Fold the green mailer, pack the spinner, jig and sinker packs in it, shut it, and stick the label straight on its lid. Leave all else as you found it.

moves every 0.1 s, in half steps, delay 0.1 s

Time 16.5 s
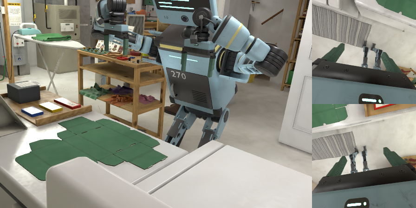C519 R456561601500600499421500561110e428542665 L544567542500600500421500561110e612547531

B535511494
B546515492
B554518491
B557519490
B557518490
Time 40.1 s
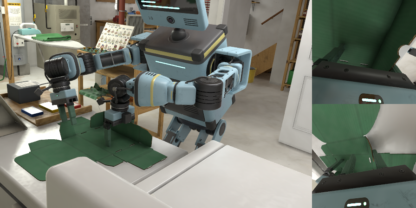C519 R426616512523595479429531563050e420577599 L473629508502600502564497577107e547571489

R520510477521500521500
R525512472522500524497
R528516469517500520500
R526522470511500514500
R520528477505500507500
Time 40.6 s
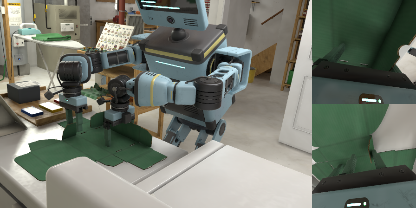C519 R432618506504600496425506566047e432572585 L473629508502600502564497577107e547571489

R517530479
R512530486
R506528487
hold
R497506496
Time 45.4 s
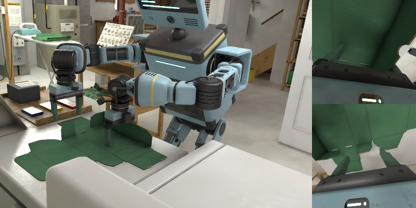C519 R423609512500600500434500425089e428565588 L473629508502600502564498577107e547570489

R507572499
R508562502
R512532508
R515496519501500498500e481494520
R520470523504500496500
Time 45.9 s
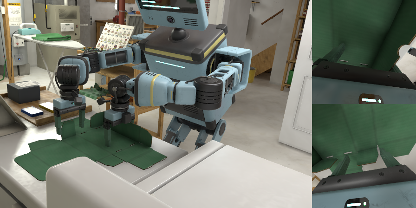C519 R426622513500600500434500425089e426573590 L473629508502600502564498577107e547570489

R522466527509500491500
R530472530512500488500
R531480536515500487500
R535492537514498489500
R533504537511498492500
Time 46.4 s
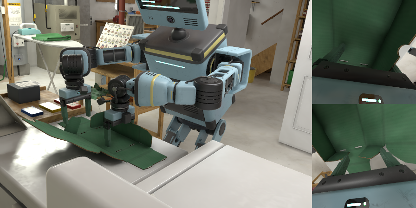C519 R431613520504600504434506425091e423569594 L473629508502600502565498576107e547570489

R531514536
R528524534
R524532528504500497500
R520538523500500500494
R513542515496498503500
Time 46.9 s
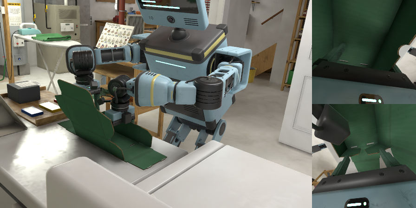C519 R439611528504600504434506425089e419570600 L473629508502600502565498576108e547570489

R505540507496498504489e491510513
R498536499
R496532498503500499500
hold
hold
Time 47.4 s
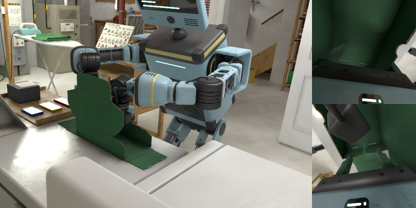C519 R440613530500600498434498425071e417570603 L473629508502600502565498576107e547571489

hold
L518502500504502497500
L537480498496502503478
L563476482
L579486466500500500460e581486471
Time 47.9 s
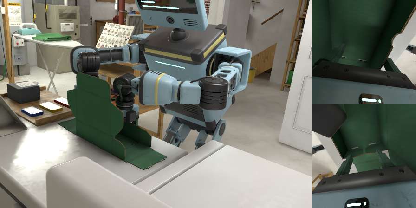C519 R440613530499600498434498425071e416570604 L479627508499600499565501576097e551570487

L587498456503500499473e591490474
L586500453503500499466e590494480
L586502453501500498500
L583502459501498498470
L572504489501486498500
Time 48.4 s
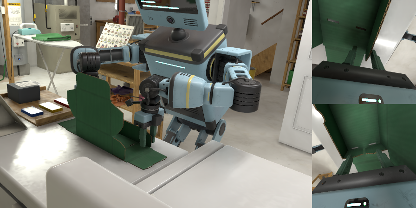C519 R440613530499600498434498425071e416570604 L502626497499600500565501576035e575568481

L556506523501472498473
L506508547501466498500
L456510548501466498500e444502501
L441508515501466498500e441498502
L449504477501464498500
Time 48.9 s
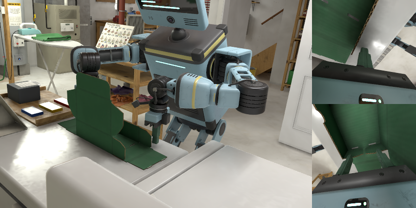C519 R440613530499600498434498425071e416570604 L506627504500600500543500590000e581569480

L457504461500464500500
L455504464500466500500
L447502476500466500500
L443502489500466500500
L444502506500466500500
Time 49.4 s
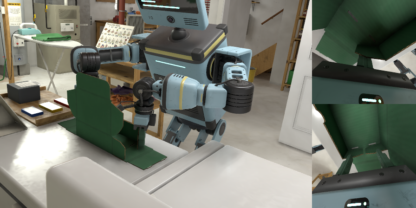C519 R440613530499600498434498425071e417570604 L493627497500600500511500599000e570569482

L446502518500464500500
R498532499 L454502531500464500500
L464502540500466500500e463498511
L479502547500466500500e471496508
L489502546500466500500e481500506
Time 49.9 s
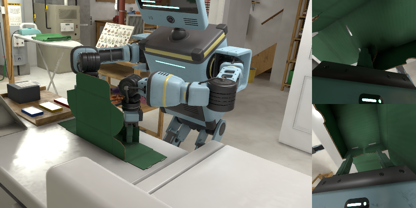C519 R440613530499600498434498425071e417570604 L482627505500600500479500598000e557570485

L495502529502466501500e489500504
L496502507503466499500
L501504480501466498500
L503502457500464500500
L518504446500464500500
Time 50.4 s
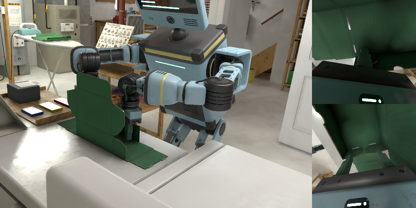C519 R440613530500600498434498425071e417570603 L482627507500600500449500586000e555570485

L531504446500466500500
L543502459500466500500
L545502469502468501500
L530498461502484514500
L511496450504500529500e577502489
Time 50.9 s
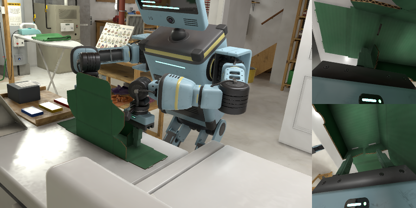C519 R440613530499600498434498425071e416570603 L491627496498600500425498567000e566570482

L502494441505506536500
L500496442505508536500
L497496443505510536500
L493496443505510536500
L484496443504508538500
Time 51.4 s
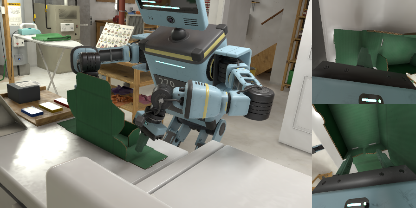C519 R440613530499600498434498425071e417570604 L492625481466594506435472571000e586573481

L478498449503506535500
L485500468501504521500
L494502486
hold
hold
